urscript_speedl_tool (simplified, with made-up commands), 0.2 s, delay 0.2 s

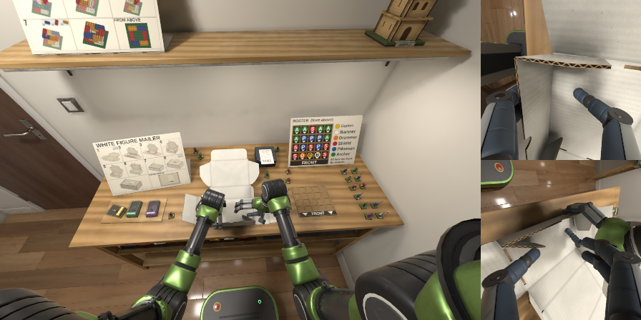R 14 791 356, -71 70 4, -70 -71 4, 64, tips 0 -41 145, 12 40 146, -12 40 146. L -104 869 347, 2 97 -24, -7 25 97, 45, tips 0 28 144, 12 -34 147, -12 -34 147. Base. Head -5 50. Camera 894, 0 76 64, 100 0 0

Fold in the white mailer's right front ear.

right: speedl(in_tool([-0.039, -0.086, -0.206, -0.04, -0.56, 0.52]), a=5)
right: rq_move(124)
right: set_thumb([0.000, 0.000, 0.000])
right: set_index([0.000, 0.000, 0.000])
right: set_middle([0.000, 0.000, 0.000])
left: speedl(in_tool([-0.001, -0.079, -0.154, -0.72, -0.02, 0.03]), a=5)
left: rq_move(131)
left: set_thumb([0.000, 0.005, -0.001])
left: set_index([0.000, 0.000, 0.000])
left: set_middle([0.000, -0.005, -0.001])
set_base([0.000, 0.000, 0.00])
set_head([0.00, 0.00])
